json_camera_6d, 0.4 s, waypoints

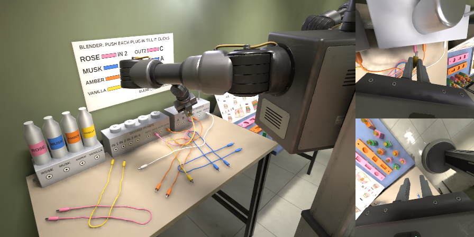R 534 -104 939, 2 89 45, 22 43 -87, 26. L 60 -24 1120, 23 58 78, 87 -48 10, 12. Camera 590, -2 -89 -45
{"right": {"position": [0.534, -0.104, 0.939], "rotation": [0.976, -0.116, 0.183, 0.216, 0.434, -0.874], "gripper": 0.026}, "left": {"position": [0.060, -0.024, 1.120], "rotation": [-0.429, -0.659, 0.618, 0.874, -0.477, 0.097], "gripper": 0.012}}

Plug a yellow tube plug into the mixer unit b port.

{"right": {"position": [0.534, -0.105, 0.939], "rotation": [0.976, -0.115, 0.183, 0.215, 0.435, -0.874], "gripper": 0.026}, "left": {"position": [0.054, 0.024, 1.145], "rotation": [-0.708, -0.558, 0.432, 0.700, -0.636, 0.326], "gripper": 0.000}}
